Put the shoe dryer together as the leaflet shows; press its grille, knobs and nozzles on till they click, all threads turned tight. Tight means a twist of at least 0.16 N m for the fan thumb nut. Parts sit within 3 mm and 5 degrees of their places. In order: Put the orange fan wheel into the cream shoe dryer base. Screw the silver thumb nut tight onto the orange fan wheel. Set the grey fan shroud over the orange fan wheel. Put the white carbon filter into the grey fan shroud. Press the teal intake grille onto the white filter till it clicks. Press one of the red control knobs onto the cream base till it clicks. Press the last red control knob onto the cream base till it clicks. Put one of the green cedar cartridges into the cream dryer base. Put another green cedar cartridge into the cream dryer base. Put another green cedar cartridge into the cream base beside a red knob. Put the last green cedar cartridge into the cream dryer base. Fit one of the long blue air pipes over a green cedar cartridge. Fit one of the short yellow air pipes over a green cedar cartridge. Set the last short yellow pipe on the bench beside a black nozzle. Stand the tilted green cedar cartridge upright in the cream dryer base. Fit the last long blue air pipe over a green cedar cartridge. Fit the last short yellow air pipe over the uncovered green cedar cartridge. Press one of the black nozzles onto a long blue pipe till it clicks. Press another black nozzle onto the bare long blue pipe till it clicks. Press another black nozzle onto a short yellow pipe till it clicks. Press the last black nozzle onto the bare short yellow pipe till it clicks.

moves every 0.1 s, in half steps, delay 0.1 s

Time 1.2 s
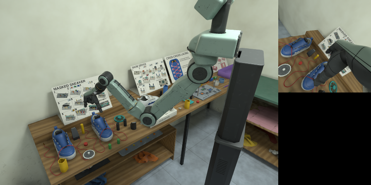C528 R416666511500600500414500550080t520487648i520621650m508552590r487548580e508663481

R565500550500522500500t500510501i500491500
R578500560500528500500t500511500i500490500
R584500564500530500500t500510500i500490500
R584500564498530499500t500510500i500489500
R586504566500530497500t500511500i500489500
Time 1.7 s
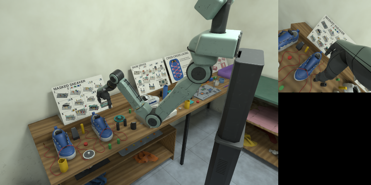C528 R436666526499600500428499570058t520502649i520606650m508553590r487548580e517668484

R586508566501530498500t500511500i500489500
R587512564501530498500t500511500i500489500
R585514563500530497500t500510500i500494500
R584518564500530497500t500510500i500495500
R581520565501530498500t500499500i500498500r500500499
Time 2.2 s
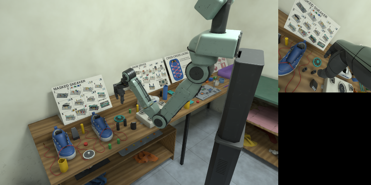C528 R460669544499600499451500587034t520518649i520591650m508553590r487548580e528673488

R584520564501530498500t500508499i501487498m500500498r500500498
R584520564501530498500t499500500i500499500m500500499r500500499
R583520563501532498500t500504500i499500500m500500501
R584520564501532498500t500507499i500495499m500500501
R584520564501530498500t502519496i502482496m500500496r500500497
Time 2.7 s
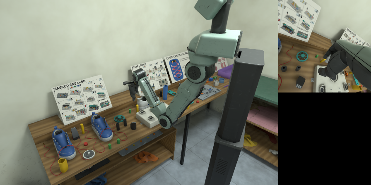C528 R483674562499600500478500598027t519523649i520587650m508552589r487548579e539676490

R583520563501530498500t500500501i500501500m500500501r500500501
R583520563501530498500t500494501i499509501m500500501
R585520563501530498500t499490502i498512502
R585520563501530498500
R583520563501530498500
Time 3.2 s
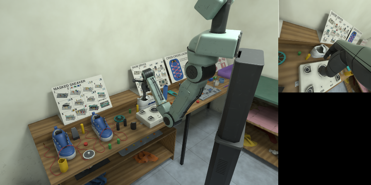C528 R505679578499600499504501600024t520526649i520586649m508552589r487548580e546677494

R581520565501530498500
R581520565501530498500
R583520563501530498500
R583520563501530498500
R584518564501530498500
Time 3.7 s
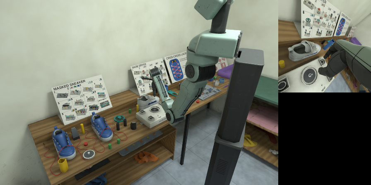C528 R528685596499600499533501595026t519525649i520587650m508552589r487548580e551675501

R584518564503530500500
R581520565503530500500
R581520565502530497500
R584518564502530497500
R584518564501530498500
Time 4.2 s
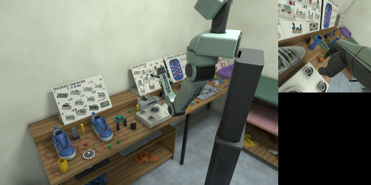C528 R554691615500600499561501579026t519525649i520587650m508552589r487548580e556671512

R580524564501530498500
R577534561503530500500
R560542547503526500500
R534548528501520498500
R513542512502512497500
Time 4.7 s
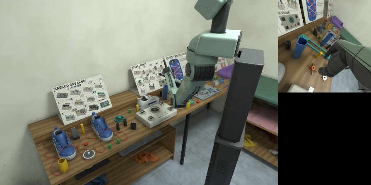C528 R574701630499600499580501560026t519525649i520587650m508552589r487548580e561663525

R500528503
R496514499503500500500
R497508500
hold
hold
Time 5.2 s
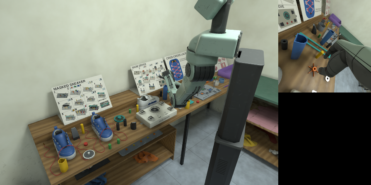C528 R575707631500600500582500558026t519525649i520587650m508552589r487548580e561662525

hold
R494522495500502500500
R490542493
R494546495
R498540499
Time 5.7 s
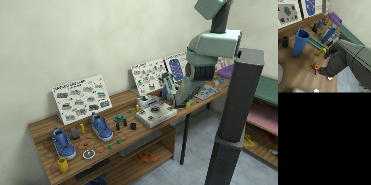C528 R573713630500600500582500557026t519525649i520587650m508552589r487548580e561663524

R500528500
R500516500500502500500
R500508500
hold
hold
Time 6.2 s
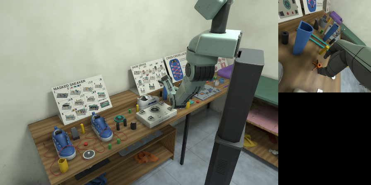C528 R573719630500600500583500556026t519525649i520587650m508552589r487548580e561663524

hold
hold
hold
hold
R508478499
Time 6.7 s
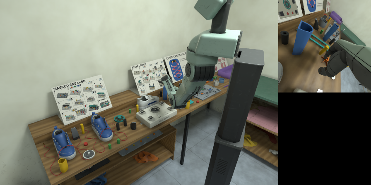C528 R573719630500600500583500556026t519525649i520587650m508552589r487548580e561663524

R520460500
R540466502
R554486505
R541512505
R519530501500498500500
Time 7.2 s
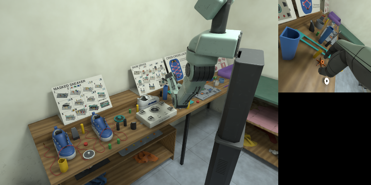C528 R583713631500600500583500556026t519525649i520587650m508552589r487548580e564663525

R506530499
R500518500
hold
R500502500
hold
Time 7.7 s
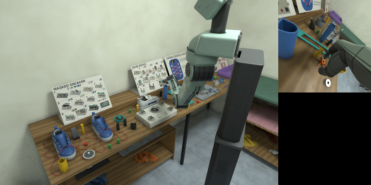C528 R584718631500600500582500557026t519525649i520587650m508552589r487548580e565663524

hold
hold
R519486501500504500500
R536476504500506500500
R538488506500506500500
R532508504500504500500
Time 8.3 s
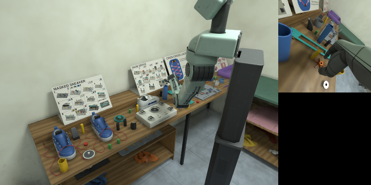C528 R588715632500600500584500555026t519525649i520587650m508552589r487548580e567663525

R517514500
R504512501
R500508500
R500504500
hold
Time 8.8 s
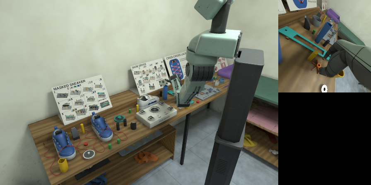C528 R592718632500600500585500553026t519525649i520587650m508552589r487548580e568662526

hold
hold
R498524499t500505500i500498500
R498546499t500507500i500496500
R500546500
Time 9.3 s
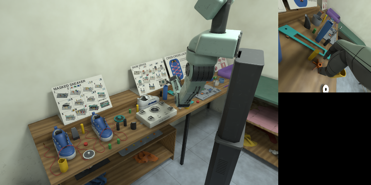C528 R592722632500600500585500553023t520527649i520586650m508552589r487548580e568662526

R502536501t500505500i500496500
R501524498t500504500i500496500
R500512500t500504500
Rt500504500i501496500
R500500500t500504500i501496500
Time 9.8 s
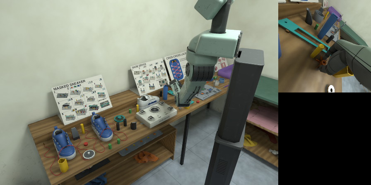C528 R592729632500600500585500553013t520534649i520581650m508552589r487548580e568662527

Rt499504500i500496500
Rt500504500i500496500
Rt500505500i500496500
Rt500503499i500497499
Rt501510496i501491497m500500497r500500497
Rt502517494i503484495m500500496r500500496
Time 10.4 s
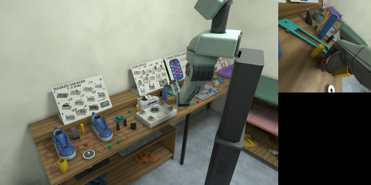C528 R592729632500600500585500553007t519539649i521577650m508552589r487548580e568662527

Rt502518494i503483495
Rm500500496r500500496
R498494499m500500496
R495470496500498500500m500500496r500500497
R489444492500494500500m500500496r500501497
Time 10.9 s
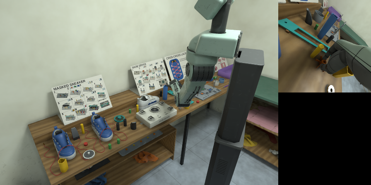C528 R592729632500600500585500553005t519540648i521575650m508553583r487548574e568662527

R473434480500488500500
R452434467500482500500m500500496r500501497
R436440458500480500500
R430448453497480500500m500501497r500501497
R427454451497480500500
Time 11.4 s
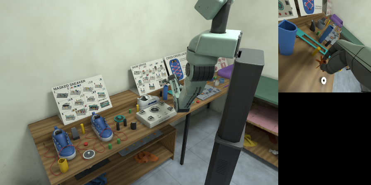C528 R583712626500600501577499564005t519540648i521576650m508553578r487550570e565668517

R425456450497480500500
R423462446497480500500r499501499
R420470446499480502500
R419480445499480502500
R417488444497480500500
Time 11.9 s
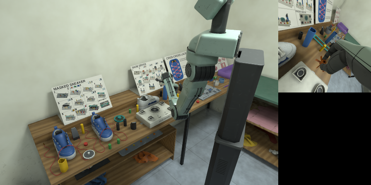C528 R562701611500600501564499577005t519540648i521576650m508554576r486551567e560674505

R415496443497480500500
R415500443497480500500
R415502443497480500500
R417506444499480502500
R433514456499484502500
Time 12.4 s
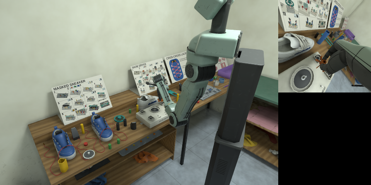C528 R538699596501600501548499588005t519540648i521576650m508554576r486551567e556678494

R452520467499488502500
R473520483
R491518496
R500512500
hold
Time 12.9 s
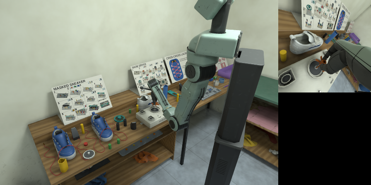C528 R527703588500600500540500592005t519540648i521576650m508554576r486551567e555680488

R500502500
hold
hold
R495502494501504498500
R491506488505508496500
hold
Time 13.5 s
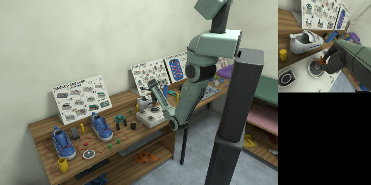C528 R527704588500600501541499591005t519540648i521576650m508554576r486551567e555680487

hold
R500508500t503517495
R500518500
R500524500
R498528499
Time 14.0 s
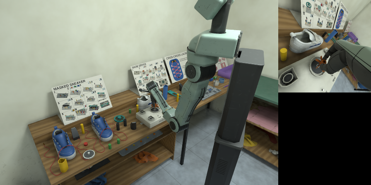C528 R526707587501600502543497590005t520540648i521576650m508554576r486551567e555681486

R500530497
R500528500
R500522500
R500516500
hold
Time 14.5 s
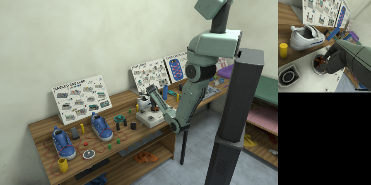C528 R526714587501600502543497590005t520541648i521576650m508554576r486551567e556681484

hold
hold
Rt502512496i501487496
Rt501504499i501495499
Rt500499500i500501500
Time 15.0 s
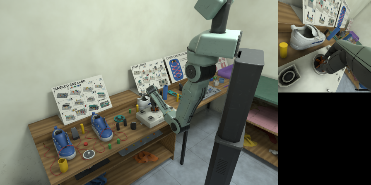C528 R526715587501600503543497590005t520540648i521576650m508554576r486551567e556681483

hold
Ri500501500
R500498500t500499500
R500494500t500497500i500503500
R500484500t500490500i499507500m500499504r500499503
R500448500500490500500t500487500i499510500m500499508r501497507
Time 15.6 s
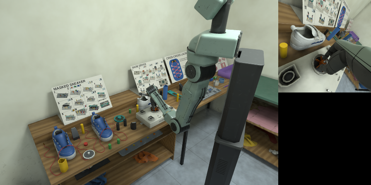C528 R526714587501600502543497590010t520537648i521580650m508554576r486551567e556681483

R500412500500480500500t500487500i499511500m500498509r501497508
R508400503497472500500i499506500m500500507r501498507
R521408508497466500500m500500505r500500505
R547440520498464499500m500501504r500500504
R573472529498462499500
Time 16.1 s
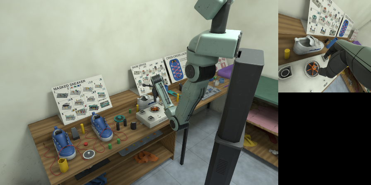C528 R529692588501600502520498598030t520523648i520591650m508552587r487548578e556680488

R588502532499462502500
R591522535499464502500
R590532534500464500500
R588534532500464500500
R588536532500464500500
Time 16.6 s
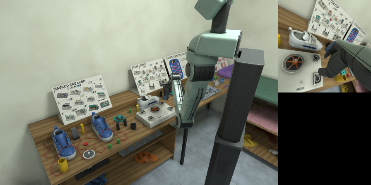C528 R553695597500600501483499599030t520522648i519591650m508553589r487548580e565680492

R588536532500464500500
R588536532500464500500
R585538533501464498500
R580544529501464498500
R573552526500466500500
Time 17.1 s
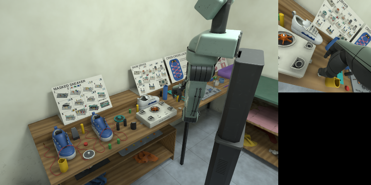C528 R577706606500600500450500587030t520522648i519591650m508553589r487548580e576676502

R549554518500472500500
R523548509501480498500
R506536502
R501522498501498498500
R500512497
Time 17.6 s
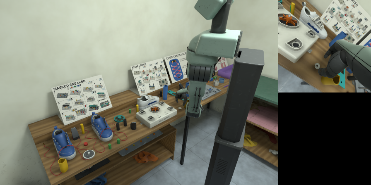C528 R587718610500600500434500575030t520522648i519591650m508553589r487548580e584671510

hold
hold
hold
R500500500
hold
hold
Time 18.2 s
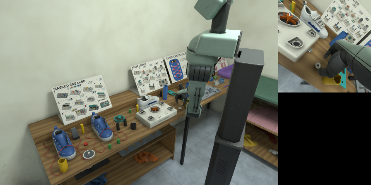C528 R587720610500600500434500575030t520522648i519591650m508553589r487548580e583672509

R498524499500508500500t500501500i500498500
R498548496500518500500t500505500i500495500
R496548495500520500500i500495500
R498536496500518500500i500494500
R500526497501512498500t500503500i501494500
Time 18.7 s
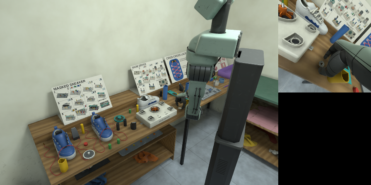C528 R586728609500600500444500583024t520527648i520586650m508553589r487548580e582674506

R500514500501506498500t500503500i501494500
R499506502t500503500i501494500
Rt499503500i500495500
Rt499503500i500495500
Rt500504500i500494500
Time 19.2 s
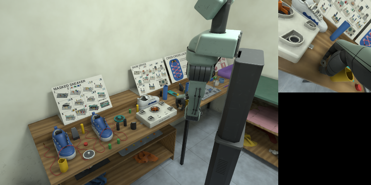C528 R586731609500600500447500585016t519530648i521578650m508553589r487548580e581674504

Rt500504500i500494500
Ri501496499
Rt501510497i502489496m500500497r500501497
Rt502517495i503483494m500499496r500500496
Rt502519495i503482494
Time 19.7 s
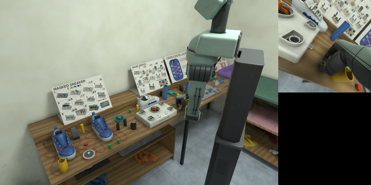C528 R586731609500600500447500585012t519532649i521574650m508553588r487549578e581674504

Rt502520495i503482494m500500496r500500497
R498492499m500500496r500500497
R489456495500498500500m500500496r500500497
R474418491m500500496r500501497
R450412483500498500500m500500496r500501497
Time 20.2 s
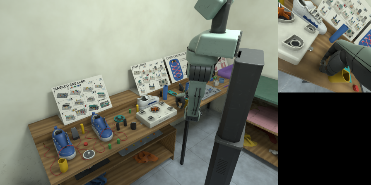C528 R585725608500600500446500584011t519533648i522574650m508552582r487548573e580675504

R432424475499496502500
R420434471t503519495m500501497r500501497
R414442469497496500500
R409452468
R405462467500496500500m500501499r500502499
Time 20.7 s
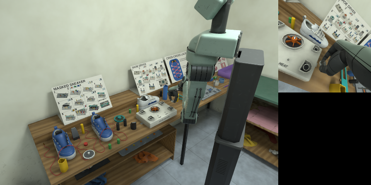C528 R564705601501600500444500583012t519533648i522574650m508553577r487550569e574677499

R402474465499494502500
R398488463499496502500
R397496464499496502500
R402502465499496502500
R421510472
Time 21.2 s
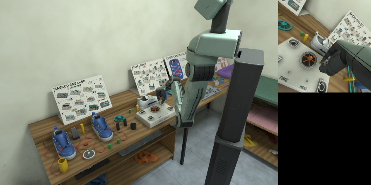C528 R537701591501600500441501581012t519533648i522574650m508554576r487552568e566679493

R445518480500498500500
R473520490
R492516497500498503500
R500510500
hold
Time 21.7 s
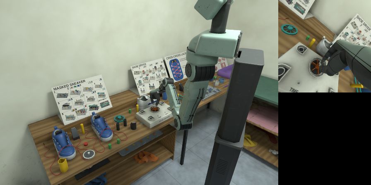C528 R526705588500600500440500580012t519533648i522574650m508554576r487552568e563681489

R500502500
hold
hold
hold
R502504501501510498500
R500510503501518496500
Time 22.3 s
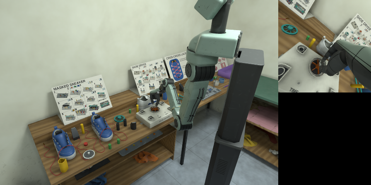C528 R526706588500600500440500580012t519533648i522574650m508554576r487552568e563681488

R499514502500512497500
R500516500
R500516500
R500512500500502500500
R500506500500516500500
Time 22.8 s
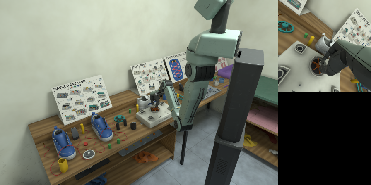C528 R526709588502600500447501585012t519533648i522574650m508554576r487552568e563681486

R501502498502530501500
R501502498501534498500t504519495
R500502500501536498500
R500502500500536500500
R501502498500536500500
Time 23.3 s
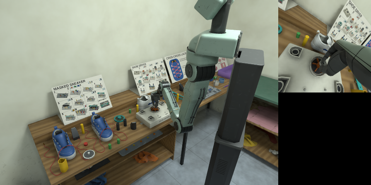C528 R527710588502600500470501595012t519533648i522574650m508554576r487552568e562682483

R501502498500536500500
R500502500500534500500
R500502500498520499500
R500502500500506497500
R500502500
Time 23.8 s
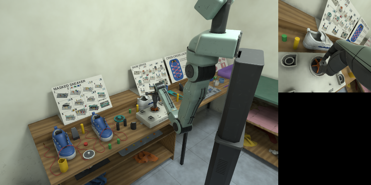C528 R527710588501600500499500600012t520533648i522574650m508554576r487552568e560682483

R500502500500500500500
Rt503515496i502487496
R500500500t501505499i500495499
Rt500499500i500501500
hold
R503502500500498500500t500499500
R523504502500486500500i500501500
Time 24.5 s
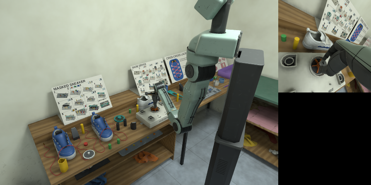C528 R527710588502600499500501600015t520531649i522576650m508554576r487552568e560682483

R540508510500472500500t500497500i499503500
R525506526500466500500t500495500i499508500m500499504r500499503
R494502535500468500500t500496500i499507500m500500507r500499506
R447500518500482500500t500499500i499505500m500500507r500499506
R419502482500492500500t500501500m499500507r500499506
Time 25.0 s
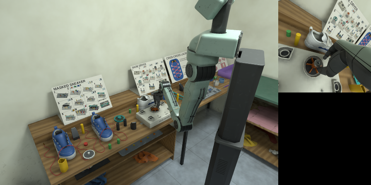C528 R530711594502600500475501597023t518526649i521583650m508554581r487551572e562681486

R445500443502486501500m500498505r500498505
R497498426502476501500t515513501m500499505r500498505
R556500464499482502500t504506500
R582498520499492502500t501501500
R547502562498488499500t499499500
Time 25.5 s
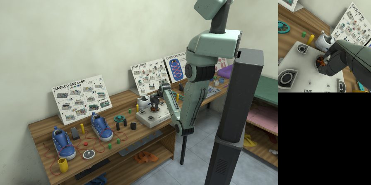C528 R528711584502600501460500592024t521529649i521592651m508552589r487548579e563683479

R486502569497478500500i499492499
R438500524500482500500t499500500i500498500
R422500468t499500500
R459498430502496501500t507504500
R512498429502494501500t513513500
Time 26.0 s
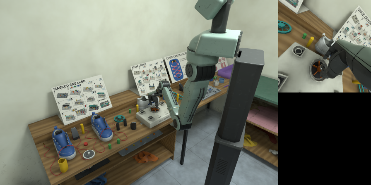C528 R521711589502600500449501586029t514520649i520584650m508552589r487548579e561681488

R561502481t504505500
R578500535499498502500t500501500
R542500568i499497499
R483502564i500493499
R437500515i499499500
